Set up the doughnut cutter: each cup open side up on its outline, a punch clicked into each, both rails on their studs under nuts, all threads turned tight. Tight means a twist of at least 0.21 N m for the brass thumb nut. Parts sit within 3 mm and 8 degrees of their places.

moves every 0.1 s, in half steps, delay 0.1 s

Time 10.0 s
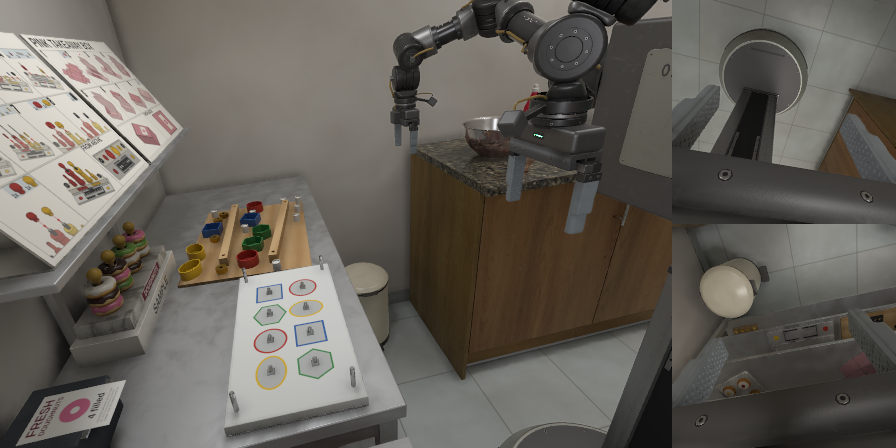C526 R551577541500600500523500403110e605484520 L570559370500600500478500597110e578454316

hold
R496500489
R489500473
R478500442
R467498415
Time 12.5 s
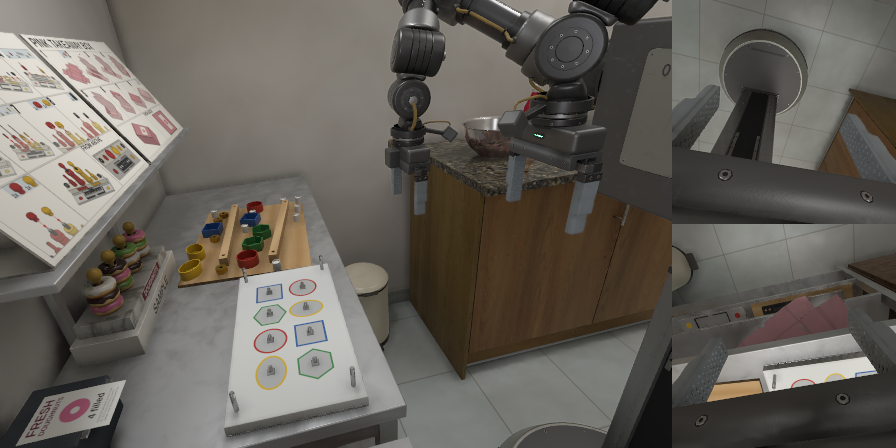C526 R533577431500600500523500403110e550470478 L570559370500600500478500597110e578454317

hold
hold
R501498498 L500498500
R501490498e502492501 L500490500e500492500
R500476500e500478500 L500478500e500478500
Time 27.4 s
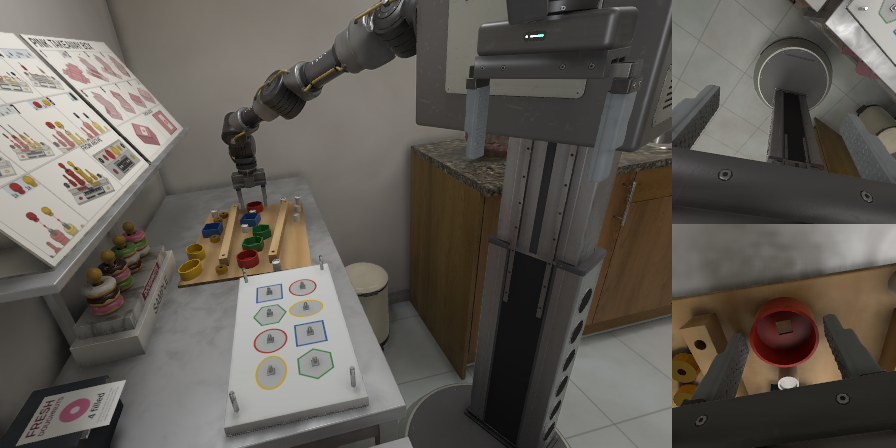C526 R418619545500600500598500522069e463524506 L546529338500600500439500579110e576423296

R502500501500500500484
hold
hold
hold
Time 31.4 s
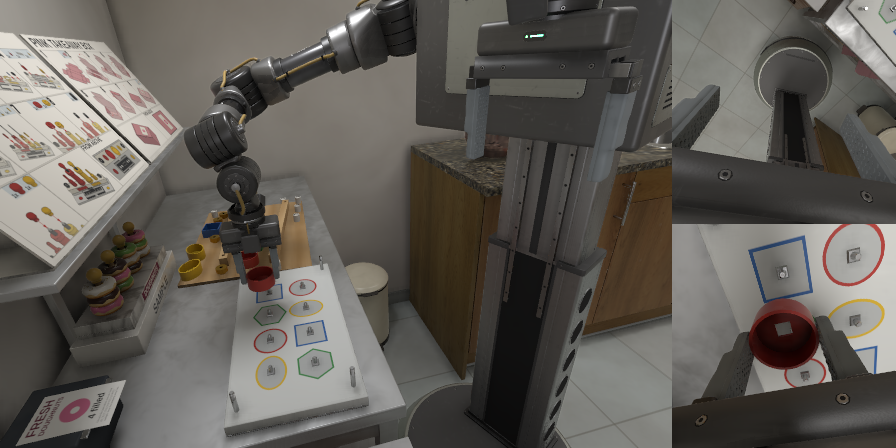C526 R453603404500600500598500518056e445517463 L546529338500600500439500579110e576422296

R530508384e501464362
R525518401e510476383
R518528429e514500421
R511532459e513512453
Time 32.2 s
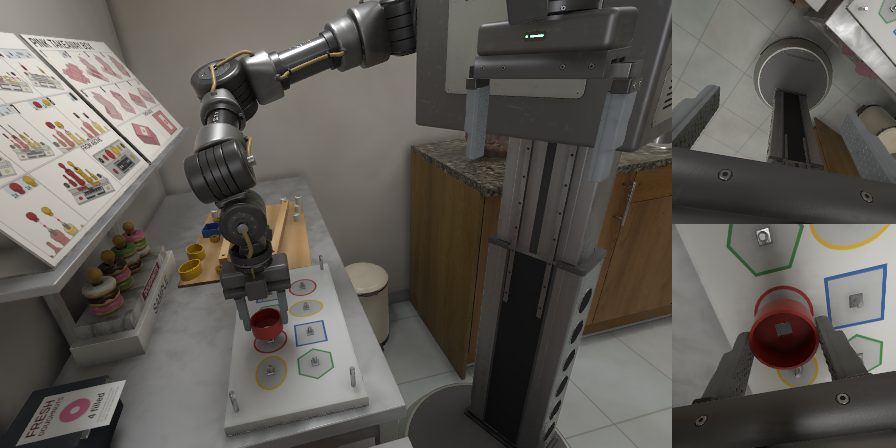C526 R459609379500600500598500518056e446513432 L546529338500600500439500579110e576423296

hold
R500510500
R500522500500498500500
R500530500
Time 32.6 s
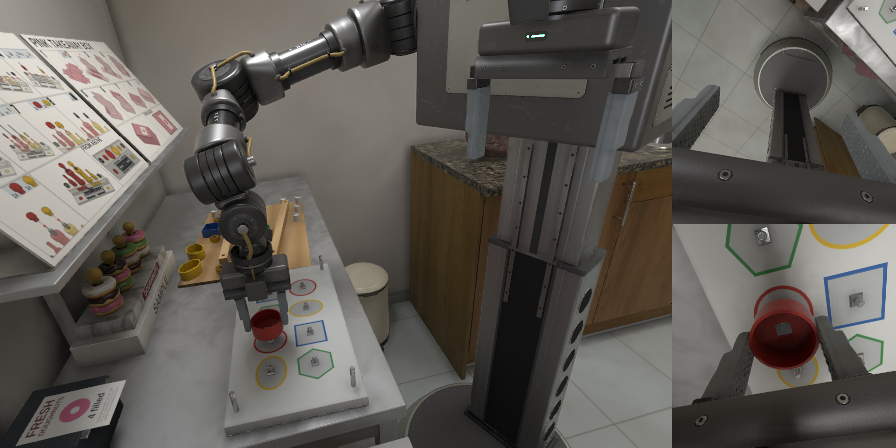C526 R459610379500600500598500518056e446513432 L546529338500600500439500579110e576422296

R500530500
R500526500
R502518501
R500508500
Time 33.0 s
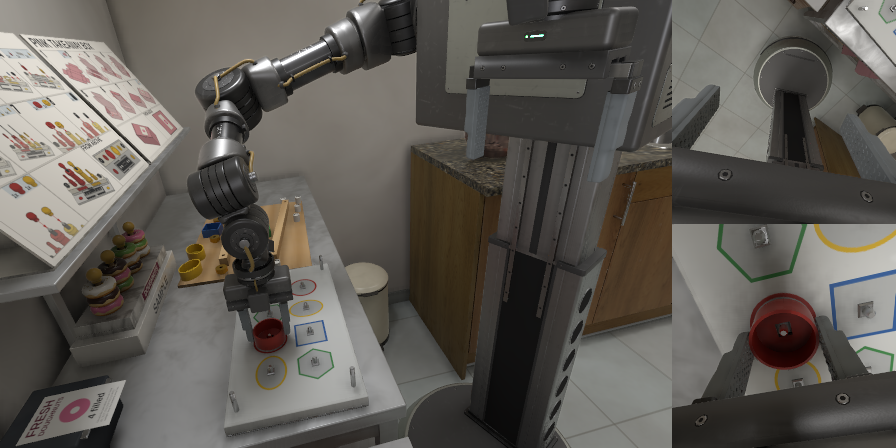C526 R459616379500600500598500518056e447517431 L546529338500600500439500579110e576422296

hold
R500500500
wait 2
R500500500500500500510
R500500500500500500505
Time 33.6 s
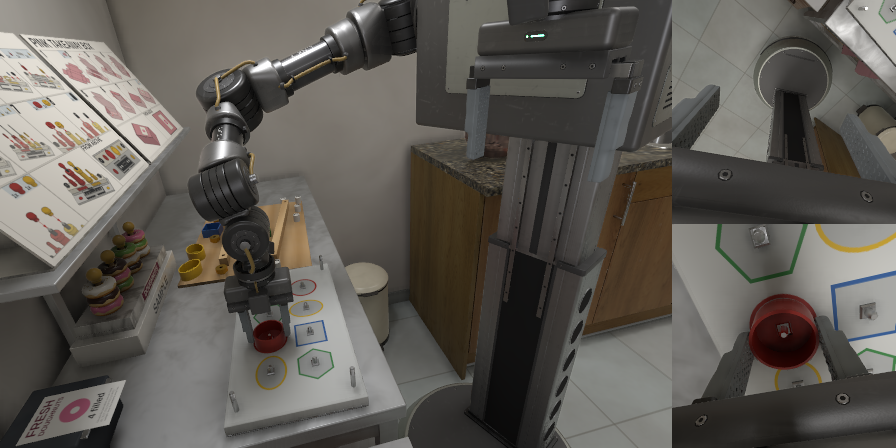C526 R459617379500600500598500518056e448518431 L546529338500600500439500579110e576422296

hold
hold
R500494500
R500484500
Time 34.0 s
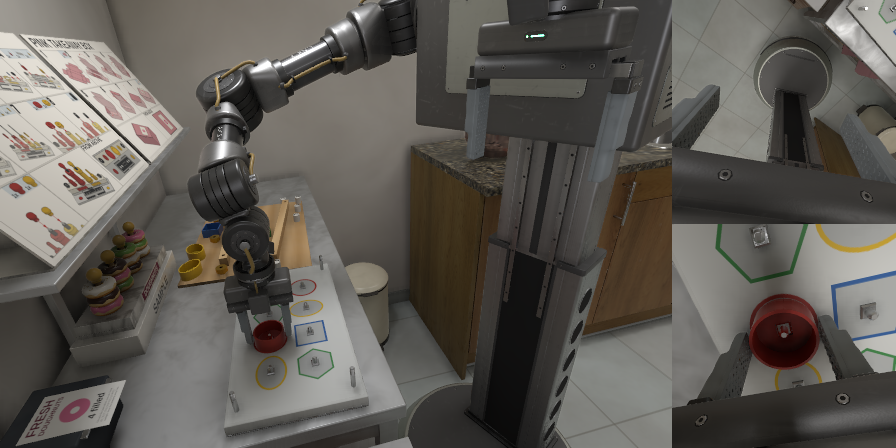C526 R459617379500600500598500518061e448518431 L546529338500600500439500579110e576422296

R500468500
R500454500
R493450512497504500500
R477460533496512499500
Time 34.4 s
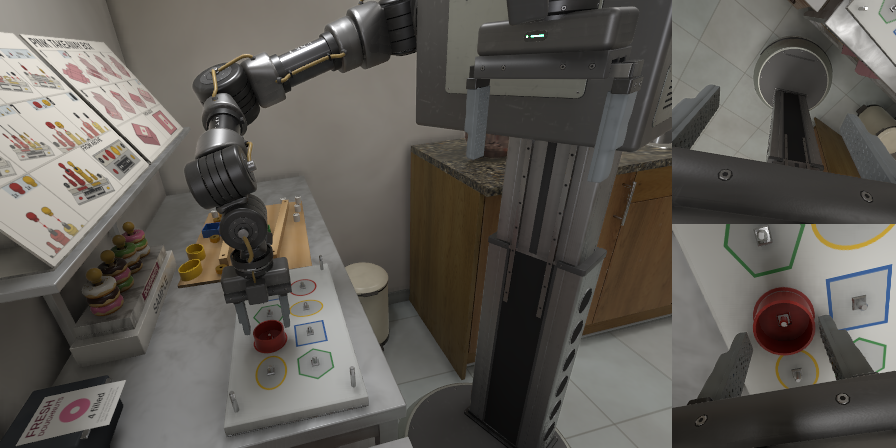C526 R459610379500600500598500518061e447515432 L546529338500600500439500579110e576422296

R455476559493522499517
R439490582488530498500
R429498597486536498500e488486636
R426500600484538500500
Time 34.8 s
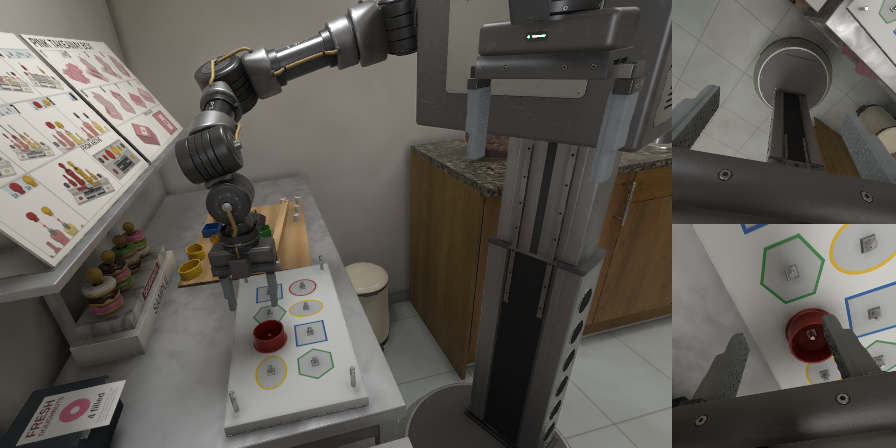C526 R450606391500600494600500503075e443511446 L546529338500600500439500579110e576422296

R424498600485538503500
R426498600485538503500
R425498599485538503500
R424500600486538504500
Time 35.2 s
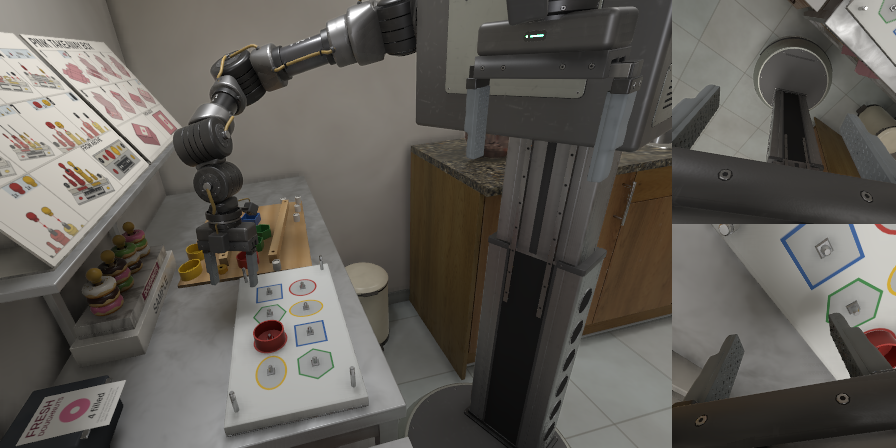C526 R436606410497599484597500478078e444509472 L546529338500600500439500579110e576423296

R424500600485536506500
R424500600486536507500e530482588
R422498602486538507500
R423496598487538510500
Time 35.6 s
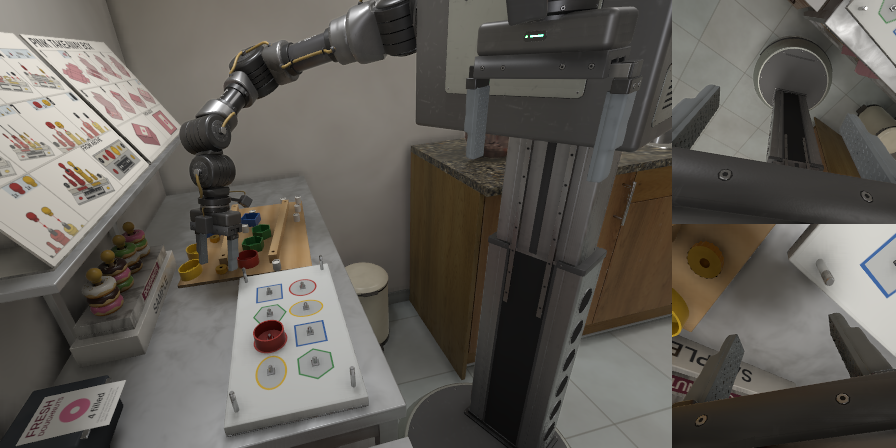C526 R421606429488597477589500455078e449507492 L546529338500600500439500579110e576423296

R424498603487538510500
R424498603488538511500
R422498602488538511500
R422498602489536509500
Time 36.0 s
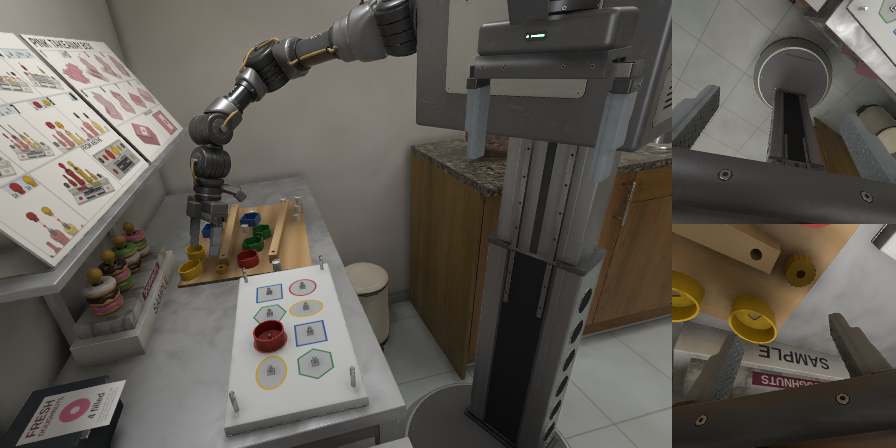C526 R406605449476593473575500433078e456505505 L546529338500600500439500579110e576423296

R426506597491534511500
R435518584492530509500
R454530561495522509500
R475534533498514506500
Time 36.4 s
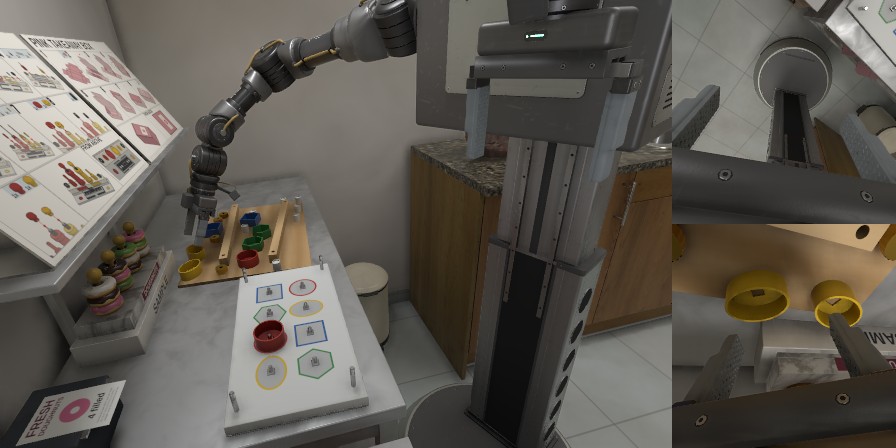C526 R392607466465590474559499419078e459506510 L546529338500600500439500579110e576422296

R491528514e496508489
R497514503e496500492
hold
R501500498
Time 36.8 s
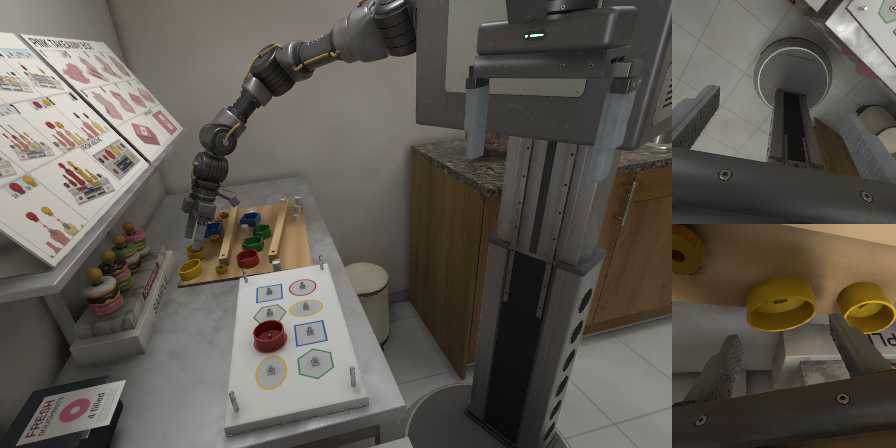C526 R390612469462589475555500417078e459508508 L546529338500600500439500579110e576422296

hold
R502502501
R502510501
R503520500
R503528500
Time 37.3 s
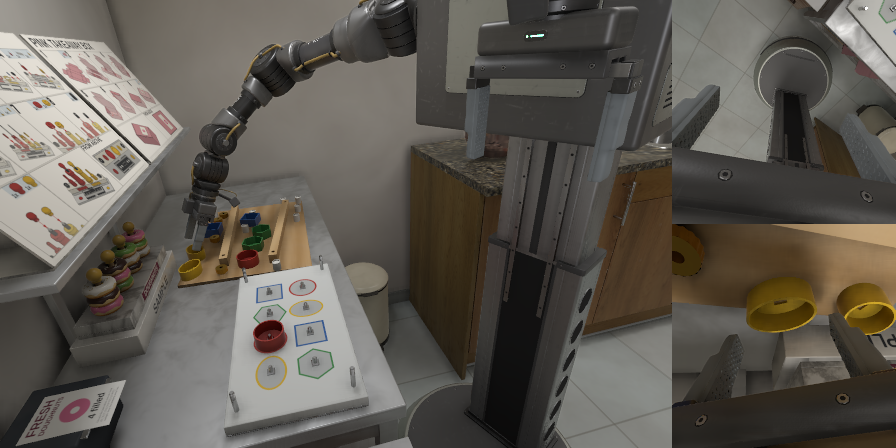C526 R390612469462589475555500417078e458508508 L546529338500600500439500579110e576422296

R503530500
R500526500
R500522500
R499512502
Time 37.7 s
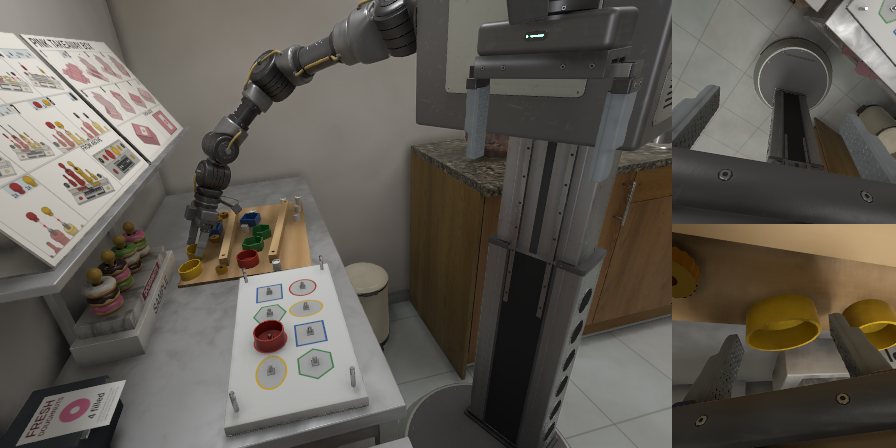C526 R390618469462589475555500417078e458512506 L546529338500600500439500579110e576422296

hold
hold
R501500498500500500484
hold
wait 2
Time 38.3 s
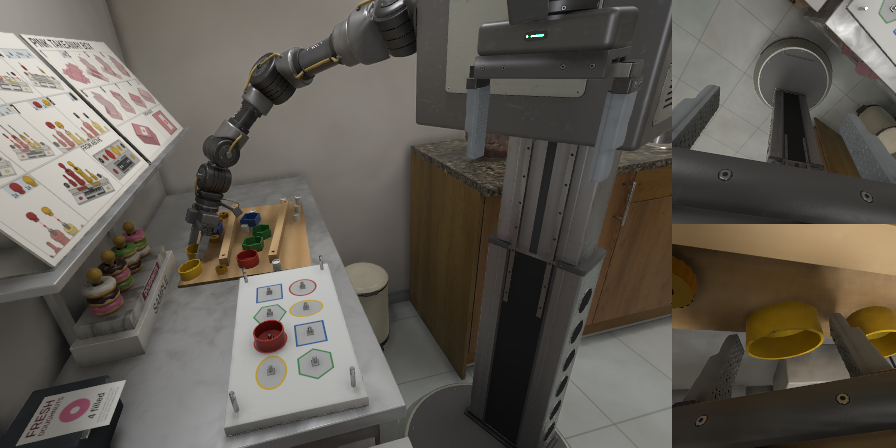C526 R390619469462589475555500417078e458513505 L546529338500600500439500579110e576422296

hold
hold
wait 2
R500498500
R500486500
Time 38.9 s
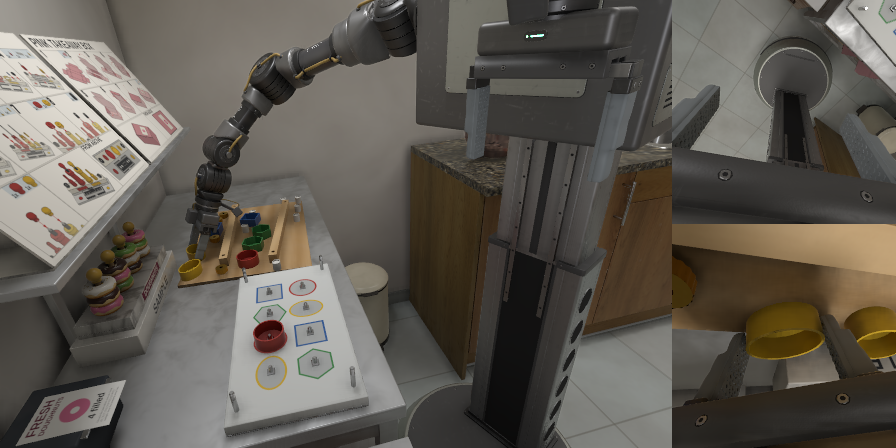C526 R390619469462589475555500417065e458513505 L546529338500600500439500579110e576422296

R500472500500500500496
R500452500
R501438498
R511432491500496500500
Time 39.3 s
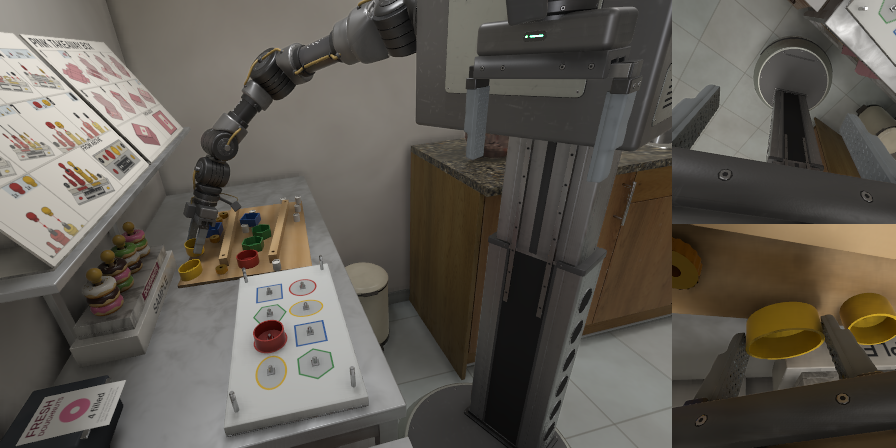C526 R390613469462589475555500417065e458510507 L546529338500600500439500579110e576422296

R524440481498490499500
R546458460498480499500
R570476439500472500500
R587490424500464500500
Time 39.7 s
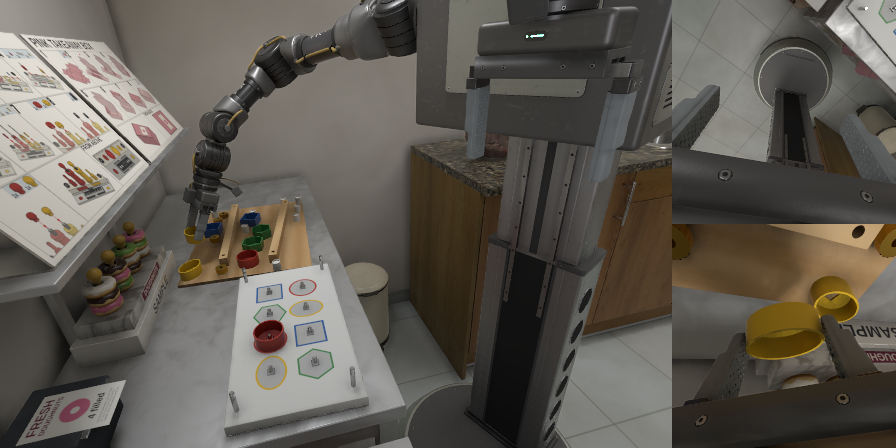C526 R396603464465589472562500422065e461503513 L546529338500600500439500579110e576422296

R597496419500462500500
R598500418498460499500
R599502416498460499500
R599500416498460499500e489502485
